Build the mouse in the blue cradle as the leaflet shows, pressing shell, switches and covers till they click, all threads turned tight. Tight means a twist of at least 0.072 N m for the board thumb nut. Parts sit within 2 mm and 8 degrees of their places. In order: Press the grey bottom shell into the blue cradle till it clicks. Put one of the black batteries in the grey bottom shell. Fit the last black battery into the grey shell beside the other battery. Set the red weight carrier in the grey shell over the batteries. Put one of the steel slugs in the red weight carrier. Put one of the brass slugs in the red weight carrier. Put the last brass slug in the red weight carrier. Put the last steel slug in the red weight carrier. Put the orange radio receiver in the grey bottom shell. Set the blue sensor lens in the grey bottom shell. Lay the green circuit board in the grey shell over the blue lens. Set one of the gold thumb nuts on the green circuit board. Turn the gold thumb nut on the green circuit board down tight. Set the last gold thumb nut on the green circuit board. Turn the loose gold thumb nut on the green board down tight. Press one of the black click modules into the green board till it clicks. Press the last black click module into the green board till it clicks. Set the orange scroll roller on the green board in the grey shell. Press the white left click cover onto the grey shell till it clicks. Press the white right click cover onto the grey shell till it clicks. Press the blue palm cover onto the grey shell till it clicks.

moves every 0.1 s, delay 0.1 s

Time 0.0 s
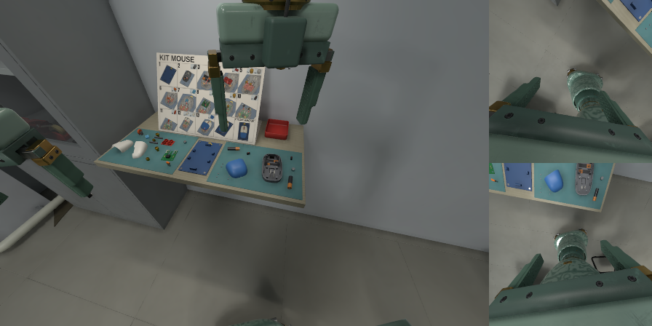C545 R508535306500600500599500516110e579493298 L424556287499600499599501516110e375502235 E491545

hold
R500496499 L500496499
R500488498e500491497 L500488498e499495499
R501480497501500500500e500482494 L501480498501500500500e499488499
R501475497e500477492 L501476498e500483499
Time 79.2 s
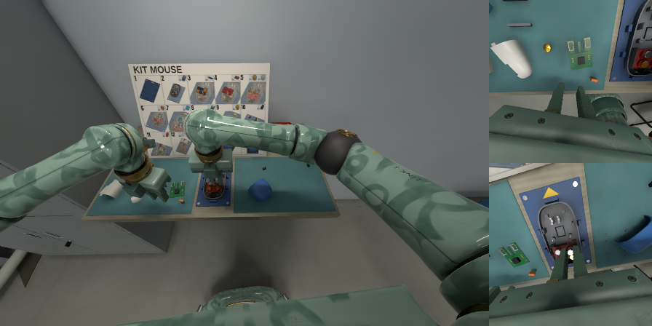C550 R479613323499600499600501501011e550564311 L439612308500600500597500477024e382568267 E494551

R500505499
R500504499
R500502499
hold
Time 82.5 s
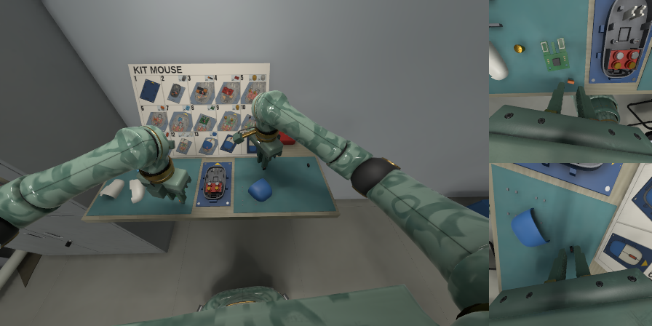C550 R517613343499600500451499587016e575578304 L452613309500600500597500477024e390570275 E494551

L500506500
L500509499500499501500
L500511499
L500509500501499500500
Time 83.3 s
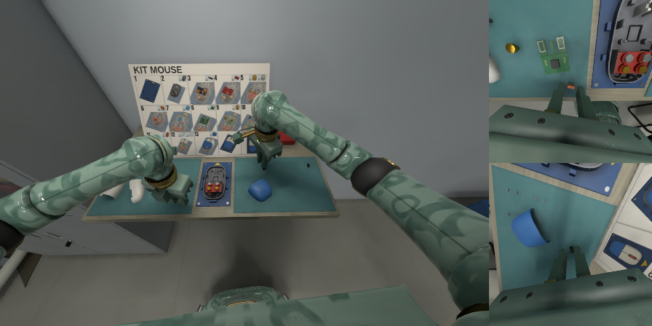C550 R516612343499600500451499587016e575578304 L452619309499600501598501478024e390574273 E494551

L500500500500500500486
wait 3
L500499499500500500496
hold
hold
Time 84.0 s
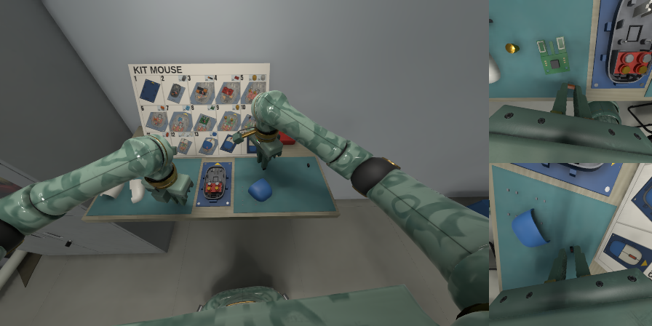C550 R516612343499600500451499587016e575578304 L452619309499600500598501478013e390574273 E494551

hold
L501495500
L505490501500499500500
L518482503500495500500
L532478506500491500500
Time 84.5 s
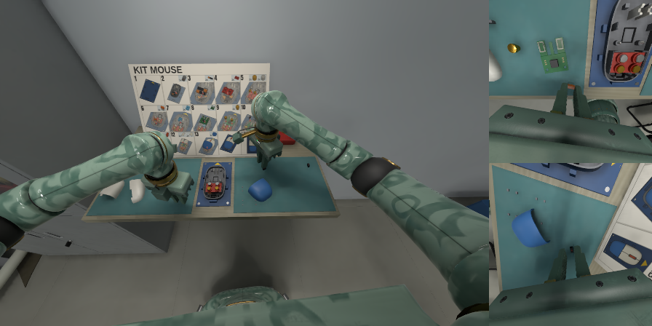C550 R516612343499600500451499587016e575578304 L455614310499600501598501481013e392571277 E494551

L545484509500488500500e534490533
L549494509500487500500e540497530
L537504507500490499500e531503518
L523510504500493499500e519508507
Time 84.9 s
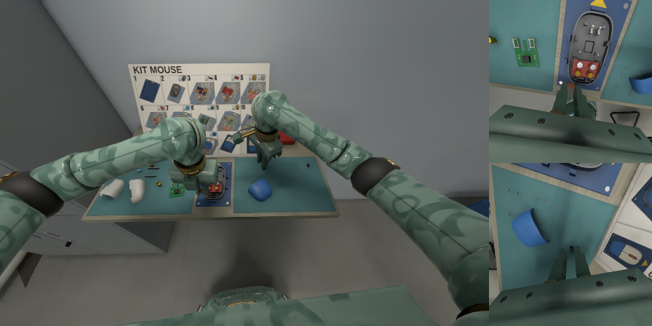C550 R516612342499600500451499587016e575578304 L473611313499600500600501499013e407568289 E494551

L510510501
L503506500
hold
hold
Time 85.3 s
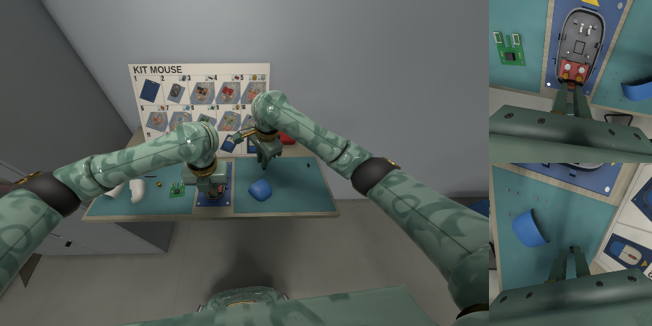C550 R516612343499600500451499587016e575578304 L476614314500600500600500502013e410570289 E494551

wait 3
L499502499501500500500
L499503499
L500504499
L500505499
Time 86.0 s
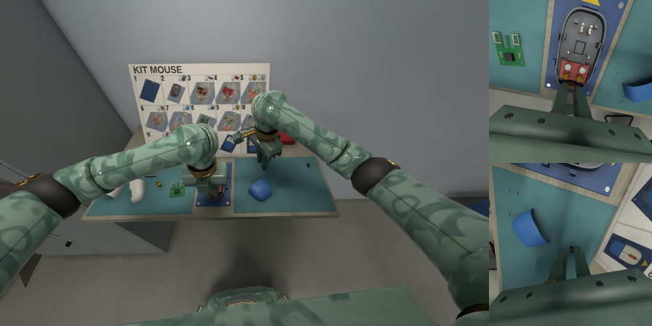C550 R516612343499600500451499587016e575578304 L476616314500600501600500502013e409571289 E494551

L500504500
L500502500
hold
hold
hold
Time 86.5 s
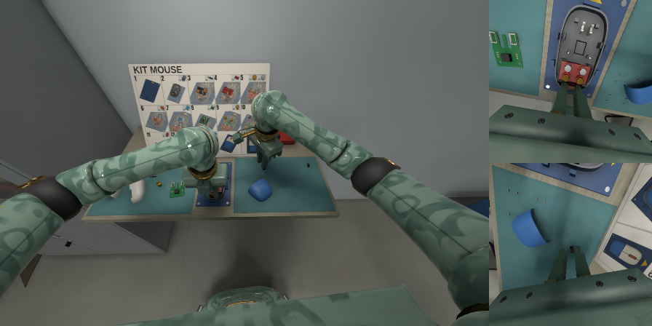C550 R516612343499600500451499587016e575578304 L476617314500600501600500502013e409572288 E494551

hold
hold
L500500500500500499510
L500500500500500499504
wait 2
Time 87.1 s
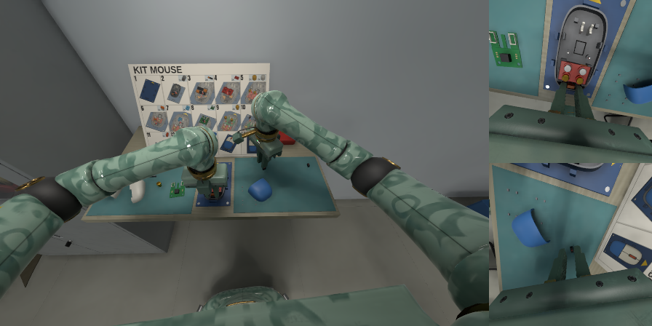C550 R516612343499600500451499587016e575578304 L476617314501600501600499502017e409573288 E494551

L499498499
L499496500
L491493503501497500500
L477491509500493500500
L461492515500489500507e475493489
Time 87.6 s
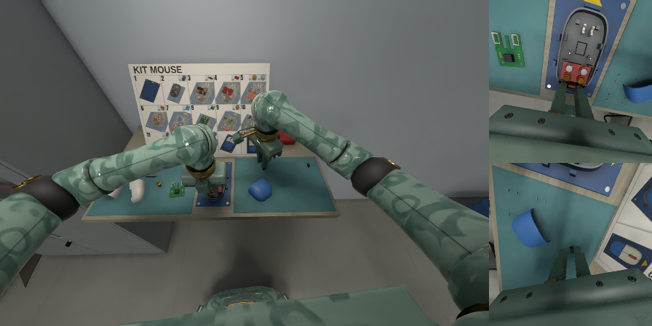C550 R516612343499600500451499587016e575578304 L473615315500600502600500505017e405570287 E494551

L450496520500486500500e471495483
L443499522499484500500e470495480
L441499523499483500500e473494480
L442500523500483501500e477494483
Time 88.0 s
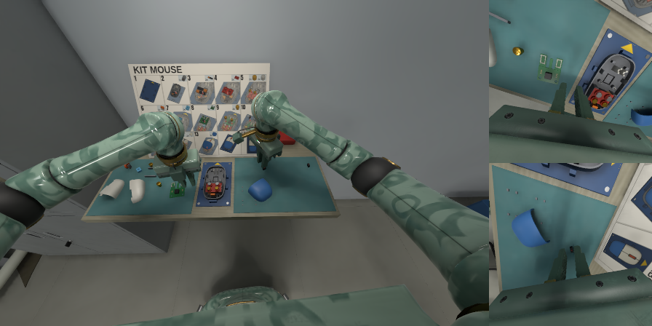C550 R516612343499600500451499587016e575578304 L451613324500600500596500526023e393568279 E494551

L440500524500483501500e481494485
L441500524500483500500e485495487
R500499500 L441499523500483501500e489494491
L444499521500484501500e493495495
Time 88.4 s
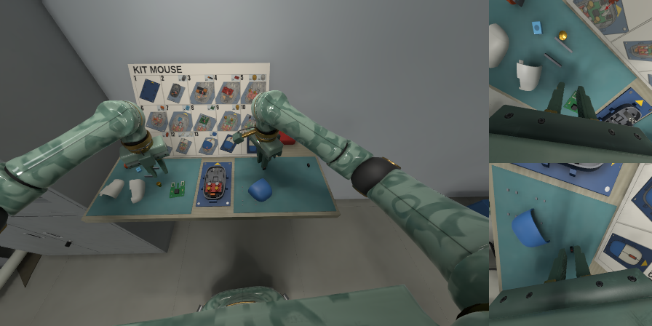C550 R516612342499600500451499587016e575577304 L428613333500600500588500548024e387566275 E494551

L449500520501485501500
L461500516501488501500
L478499509500493501500
L491499504
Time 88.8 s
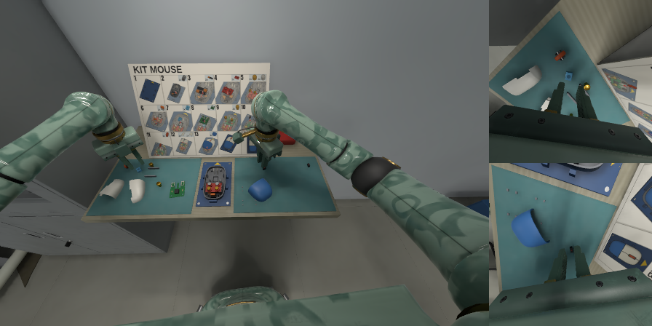C550 R516612343499600500451499587016e575577304 L405613342500600499574501567024e385563274 E494551

L498499501
L500499500501500500500
hold
hold
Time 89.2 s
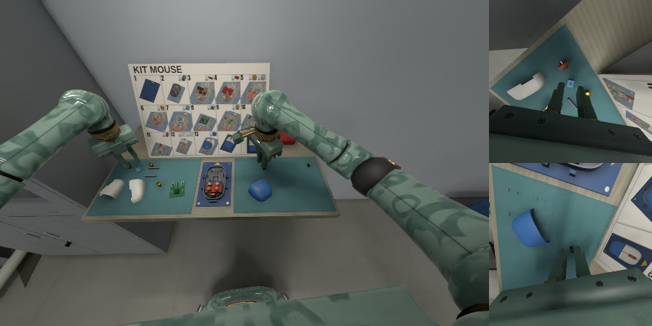C550 R516612343499600500451499587016e575577304 L403613343499600500573501568024e385563274 E494551

hold
hold
L501503500
L501507500
L501512500500501500500
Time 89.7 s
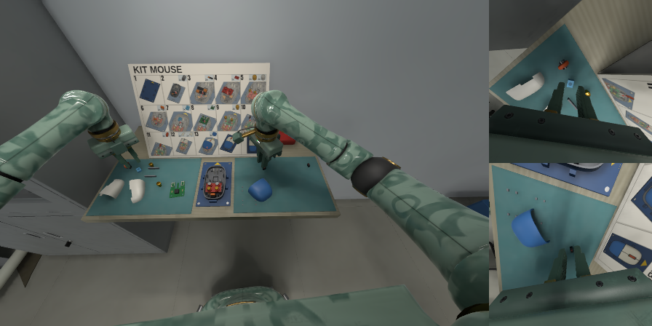C550 R516612343499600500451499587016e575577304 L403614343499600500573501568024e385563274 E494551

L501515500
L500515499
L499512499
L500507500
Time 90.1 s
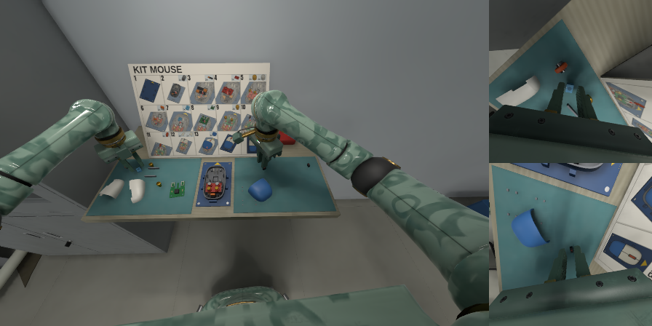C550 R516612343499600500451499587016e575577304 L404620343499600500574501567024e386567273 E494551

L500503500
hold
hold
L501499499500500500487
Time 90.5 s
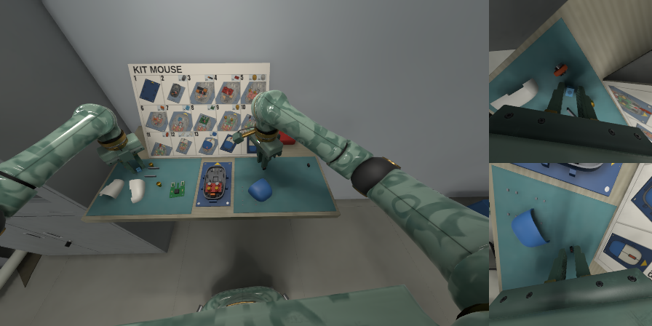C550 R516612343499600500451499587016e575577304 L404622343499600500574501567024e387567273 E494551

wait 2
L500500500500500500497
L500500500500500500497
L500499500500500500497
L500499500500500500497
L500499499500500500497
